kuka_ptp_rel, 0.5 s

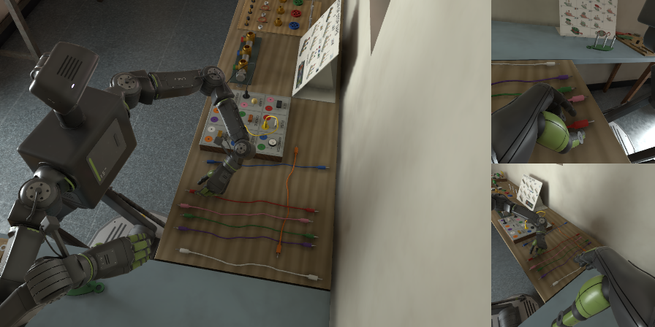R joints 72 74 -25 106 -52 97 -163, 323 -280 378, -31 39 -87, 77 64 1, 96, tips 15 -12 123, 21 106 124, 4 106 125, -13 107 122, -28 104 102. L joints 69 50 -92 94 133 -70 -38, 321 128 34, -70 -11 -71, -16 99 0, 14, tips 15 -26 124, 15 -67 125, 7 -43 74, -10 -40 66, -22 -39 59. Torso joints 396. Base. Camera 713 -546 1247, -18 56 -81, 94 34 2

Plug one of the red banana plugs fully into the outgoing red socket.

L: PTP_REL {A1 -1.49, A2 -0.45, A3 -0.37, A4 0.78, A5 -0.99, A6 1.73, A7 0.04}
L: GRIP(14.2)
